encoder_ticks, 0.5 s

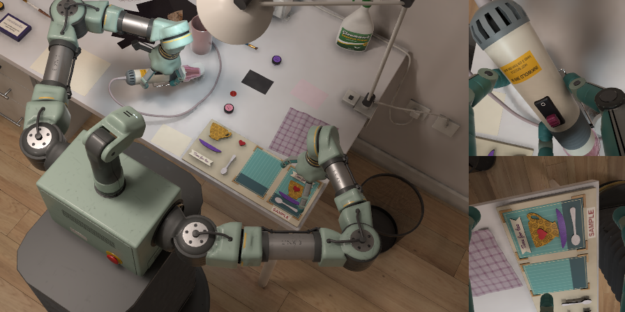R joints 95 64 -94 115 -122 109 57, 429 -337 106, 0 0 -100, -76 66 0, 142, tips 0 -82 147, 71 41 147, -71 41 147. L joints 97 33 -95 105 -134 129 72, 477 201 130, -3 26 -96, 67 72 18, 68, tips 0 29 152, 40 -25 147, -41 -26 147. Torso joints 255. Base. Camera -383 -464 1678, 43 19 -88, 53 -85 8
3134,2779,976,3356,656,3284,2693,142,0,-82,147,71,41,147,-71,41,147,3154,2427,971,3239,519,3515,2872,68,0,29,152,40,-25,147,-41,-26,147,255,0,0,2048

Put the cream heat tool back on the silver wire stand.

3135,2779,976,3356,656,3285,2692,142,0,-82,147,71,41,147,-71,41,147,2997,2585,1133,3123,527,3386,2984,52,0,10,147,44,-13,147,-45,-14,147,254,0,0,2048
